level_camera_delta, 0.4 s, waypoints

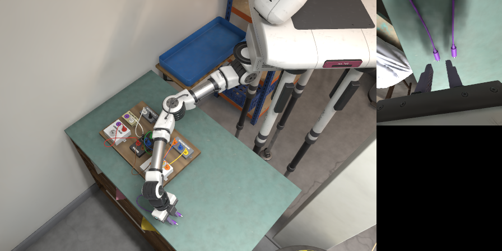R -35 1337 387, 34 92 -21, 51 1 86, 28. Base. Camera 1385, 2 84 54, 100 -2 0

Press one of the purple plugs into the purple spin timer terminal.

R492523501478502462500 B500500500
